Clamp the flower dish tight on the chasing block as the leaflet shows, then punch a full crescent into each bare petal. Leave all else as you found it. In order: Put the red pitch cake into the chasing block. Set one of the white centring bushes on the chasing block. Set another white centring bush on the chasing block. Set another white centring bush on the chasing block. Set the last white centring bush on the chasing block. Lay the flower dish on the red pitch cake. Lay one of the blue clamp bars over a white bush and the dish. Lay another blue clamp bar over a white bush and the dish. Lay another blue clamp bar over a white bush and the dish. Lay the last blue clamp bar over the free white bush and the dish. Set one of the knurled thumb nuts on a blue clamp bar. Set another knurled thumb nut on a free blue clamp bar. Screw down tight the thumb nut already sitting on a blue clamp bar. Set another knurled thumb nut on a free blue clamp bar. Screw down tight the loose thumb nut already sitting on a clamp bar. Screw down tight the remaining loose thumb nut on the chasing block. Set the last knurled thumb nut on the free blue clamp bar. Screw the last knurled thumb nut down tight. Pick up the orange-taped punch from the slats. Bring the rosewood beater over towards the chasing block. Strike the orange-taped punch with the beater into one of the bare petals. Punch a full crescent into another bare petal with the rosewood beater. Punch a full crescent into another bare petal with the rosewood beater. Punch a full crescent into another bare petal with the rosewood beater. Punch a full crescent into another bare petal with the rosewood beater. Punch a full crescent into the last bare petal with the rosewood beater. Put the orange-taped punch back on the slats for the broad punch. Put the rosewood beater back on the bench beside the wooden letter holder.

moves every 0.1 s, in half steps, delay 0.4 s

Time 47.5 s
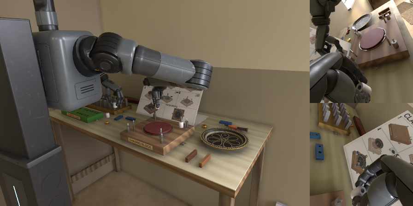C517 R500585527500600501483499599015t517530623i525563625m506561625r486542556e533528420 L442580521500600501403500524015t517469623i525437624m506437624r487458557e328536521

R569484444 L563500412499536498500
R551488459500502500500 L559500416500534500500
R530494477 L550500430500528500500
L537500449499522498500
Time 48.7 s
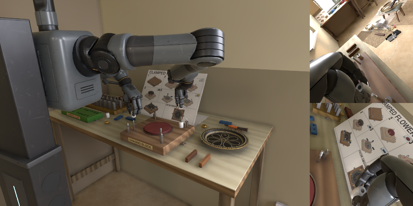C517 R528580506500600500487500599015t517530623i525563625m506561625r486542556e534505396 L469580484500600501428500570015t517469623i525437624m506437624r487458557e369546527

L494510502499500498500
L497512503499500498500
L499512503499500498500
L498510501
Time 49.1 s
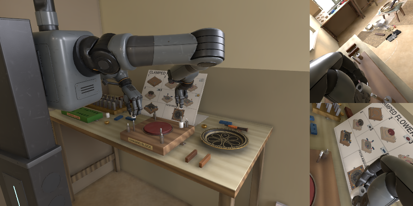C517 R528580506500600500487500599015t517530623i525562625m506561625r486542556e534505396 L469581484501600500429500570015t517469623i525437624m506437624r487458557e369547527

L498510501
L498512501
L500512500
L499510498
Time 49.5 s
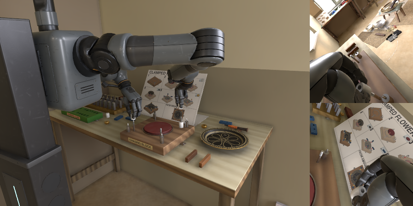C517 R528580506500600500487500599015t517530623i525563625m506561625r486542556e534505396 L469584484502600500429502570015t517469623i525437624m506437624r487458557e367548526

L499512498
L500510500
L500506500
hold
